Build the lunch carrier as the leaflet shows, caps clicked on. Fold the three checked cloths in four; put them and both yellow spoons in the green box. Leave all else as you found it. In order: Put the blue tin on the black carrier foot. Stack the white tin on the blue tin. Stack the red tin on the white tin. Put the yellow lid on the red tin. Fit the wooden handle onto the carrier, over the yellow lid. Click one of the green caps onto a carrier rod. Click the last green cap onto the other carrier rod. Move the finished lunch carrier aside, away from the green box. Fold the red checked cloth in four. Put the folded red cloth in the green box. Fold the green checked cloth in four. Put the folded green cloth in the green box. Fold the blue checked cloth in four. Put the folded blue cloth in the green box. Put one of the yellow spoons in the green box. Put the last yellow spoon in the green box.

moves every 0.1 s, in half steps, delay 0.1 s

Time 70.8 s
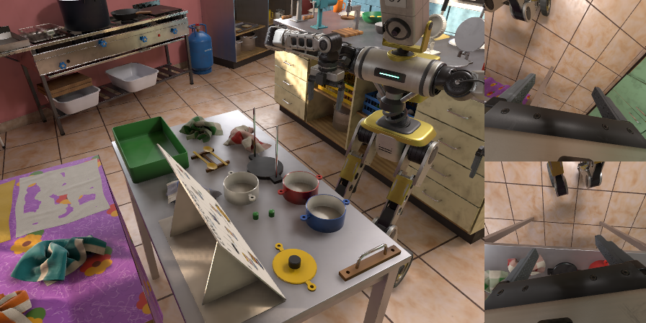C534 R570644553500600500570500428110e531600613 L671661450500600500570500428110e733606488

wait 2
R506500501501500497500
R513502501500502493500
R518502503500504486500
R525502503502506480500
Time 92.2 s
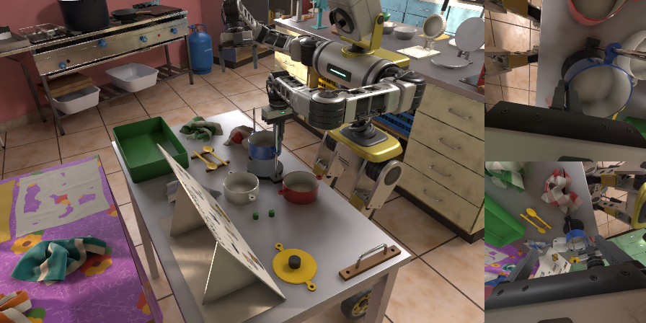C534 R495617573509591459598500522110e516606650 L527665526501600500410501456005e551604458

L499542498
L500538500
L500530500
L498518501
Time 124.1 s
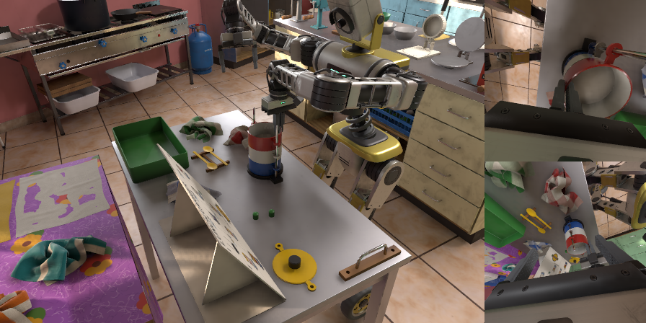C534 R495617573509591459598500522110e516606650 L527655526500600500411500454005e552592459

hold
L500500500500500500512
hold
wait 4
L500486500
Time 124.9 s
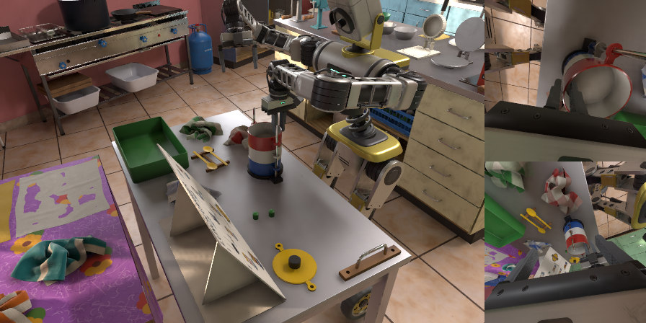C534 R495617573509591459598500522110e516606650 L527655526500600500411500454017e552592459

L500470500
L500448500
L501428497
L500418496500498500500
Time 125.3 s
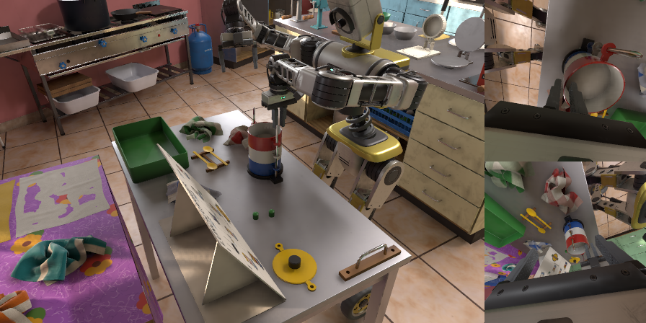C534 R495617573509591459598500522110e516606650 L527649526500600500411500454017e553589459

L501420490500496500503
L504438472500490500500
L506460449500482500503e536476463
L509480428500472500500
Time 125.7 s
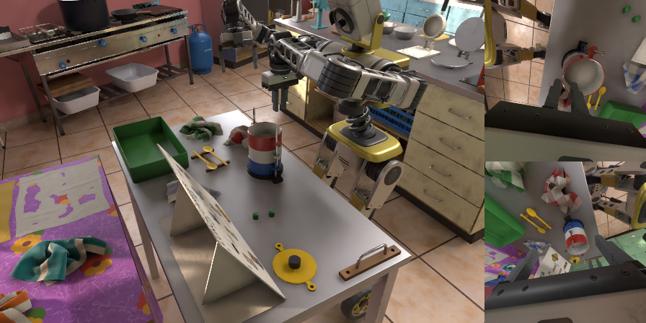C534 R495617573509591459598500522110e516606650 L527633523500600500413500450020e557582457

L512494413500466500503
L511502408500464500500
L511504408500464500503
L511504408499466498500
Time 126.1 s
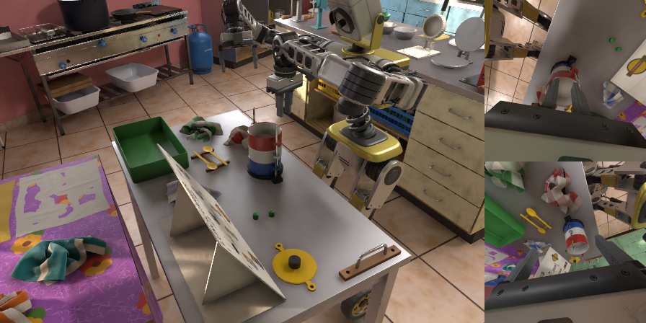C534 R495617573509591459598500522110e516606650 L529630505499600501427500431025e568582444

L511504408499466498503e563508454
L508508408500464500500
L508516410498466501500
L504526412497468499500
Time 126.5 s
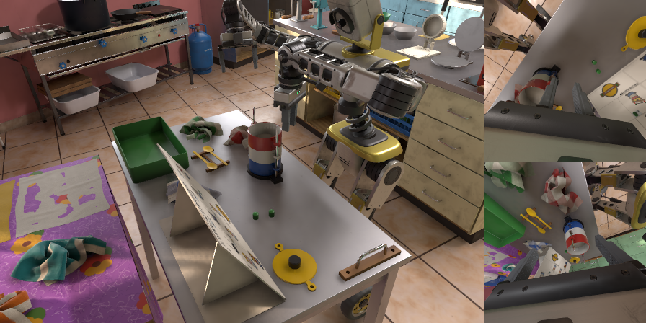C534 R495617573509591459598500522110e516606650 L531631485499600501448500414031e581585433

L501532415499468498504
L499536416500468500500
L498540414500468500503
L499540416500468500500e537522484
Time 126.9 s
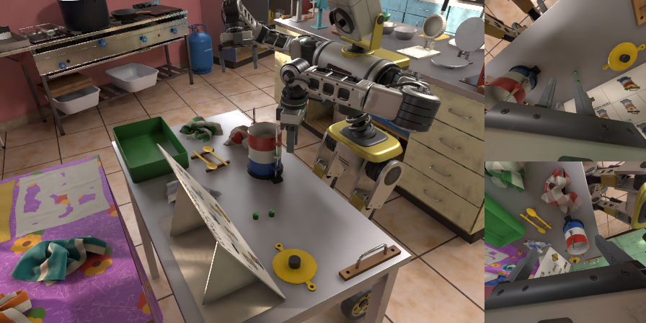C534 R495617573509591459598500522110e516606650 L532638466500600500471500404035e592591426

L499540416500468500500e535516488
L498540417498470501500
L498540417498470501504
L498540417500468500500
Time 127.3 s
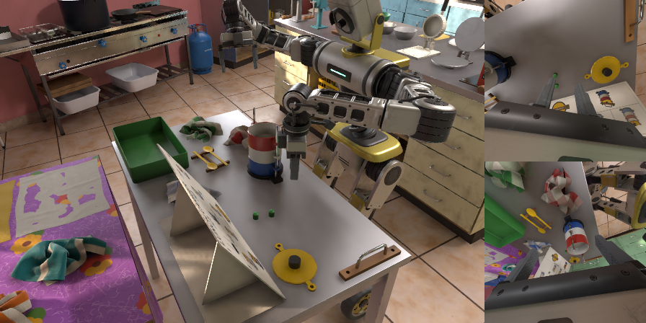C534 R495617573509591459598500522110e516606650 L531647447500600500495500400038e599595423

L499540416500468500500
L499540416498470501500
L499540418498470501503
L498544428500472500500
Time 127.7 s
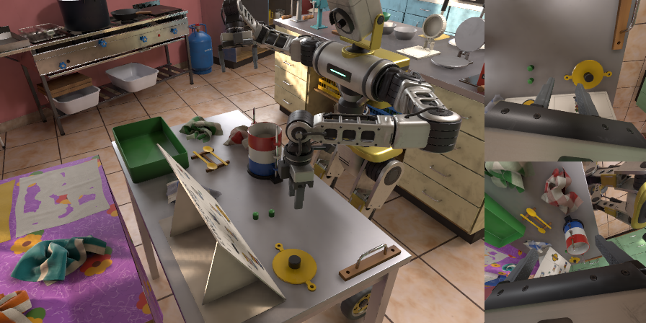C534 R495617573509591459598500522110e516606650 L530656429500600500518500402042e602600422

L496548441500476500500e493514500
L496552453498480501500e488512500
L498556463498484501500
L497556469500486500500
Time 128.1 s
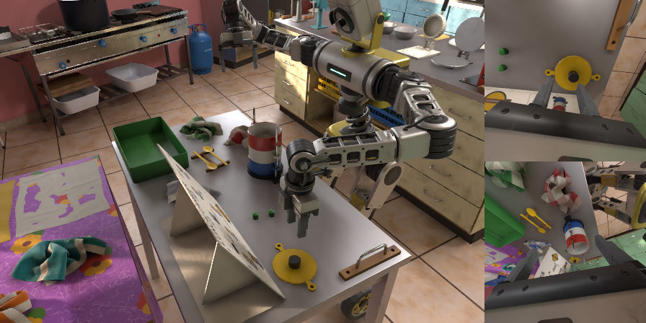C534 R495616573509591459598500522110e516606650 L530666415500600500536501407045e601604422

L497550473500488500500
L497536480498492501500
L497524488498494501500
hold
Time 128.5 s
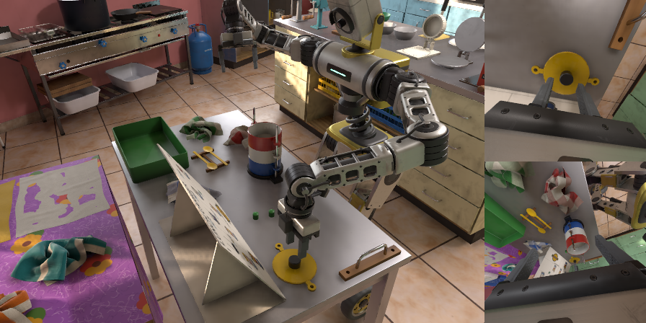C534 R495617573509591459598500522110e516606650 L529677409500600500544500410045e599608422

hold
L500500500
hold
hold
L500506500
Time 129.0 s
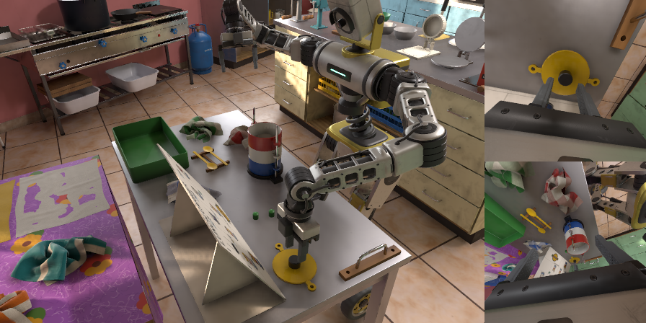C534 R495617573509591459598500522110e516606650 L529679409499600500546500411045e598609422

L501512502500500500497
L501522502
L500530500
L500534500
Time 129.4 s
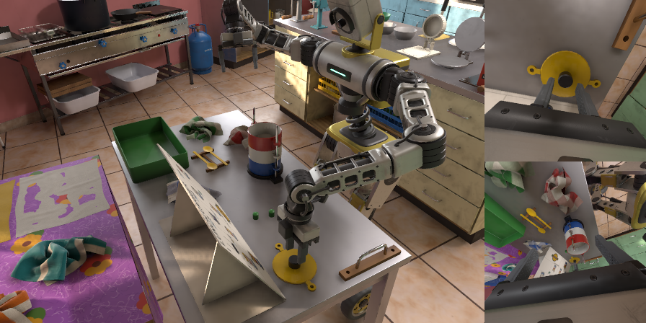C534 R495617573509591459598500522110e516606650 L529681409499600500546500411042e598610422

L500534500
L500526500
L500516500
L500508500
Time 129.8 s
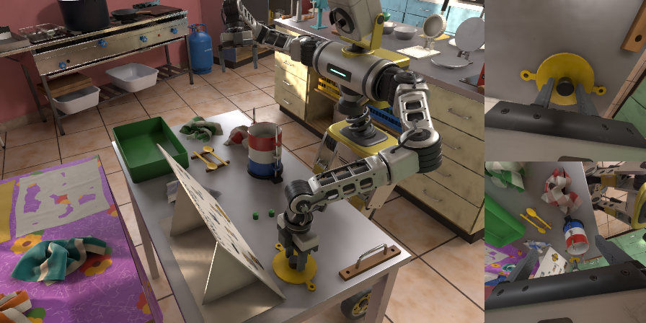C534 R495617573509591459598500522110e516606650 L529688409500600500546500411042e597613422

hold
hold
hold
L500498500500500500460
L500498500500500500460
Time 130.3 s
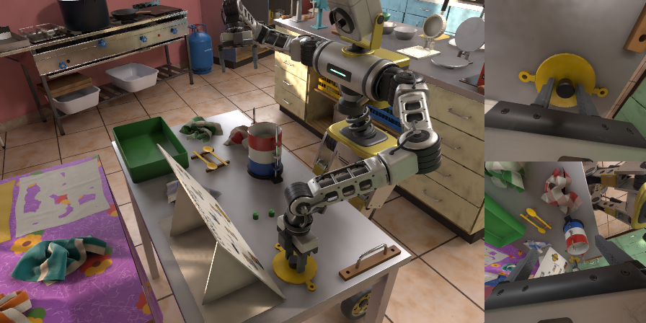C534 R495617573509591459598500522110e516606650 L529689409499600500546500411042e597613423

L500500500500500500469
hold
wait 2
L501490502
L501478502e503486498
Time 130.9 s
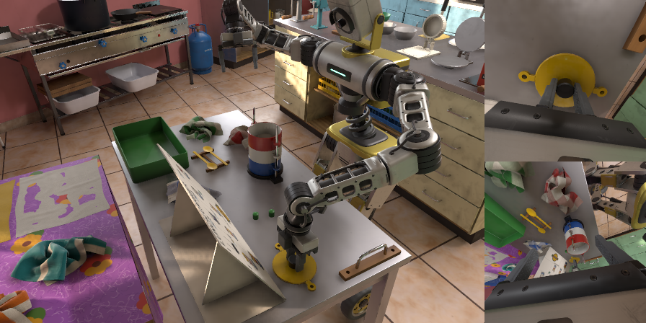C534 R495617573509591459598500522110e516606650 L529689409500600500546500411031e597613423

L503460501e502480496
L504446502501500497500e508476497
L504438510e512474500
L503436520e515474498
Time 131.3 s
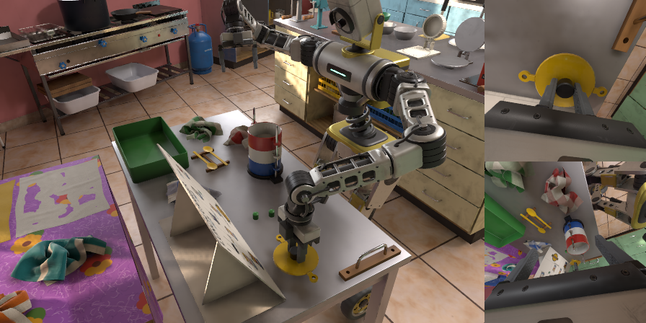C534 R495616573509591459598500522110e516606650 L530680409500600500546500411031e598609422

L502436537500498500500e515476498
L500436552e509474499
L499436562
L497436568
